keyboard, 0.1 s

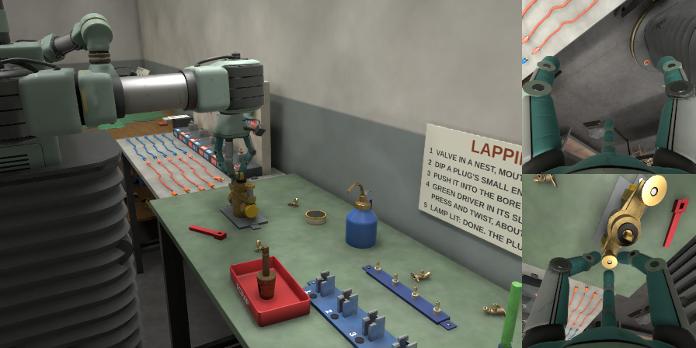R -79 355 1076, 0 100 0, -92 0 -40, 28, tips 0 -22 147, 19 11 146, -19 11 147. L -462 247 1295, 0 100 0, 43 0 -90, 142, tips 0 82 147, 71 -41 147, -71 -41 147. Base. Camera 468, -1 32 95, 100 3 0

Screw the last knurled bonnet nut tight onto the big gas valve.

R> f1 q12
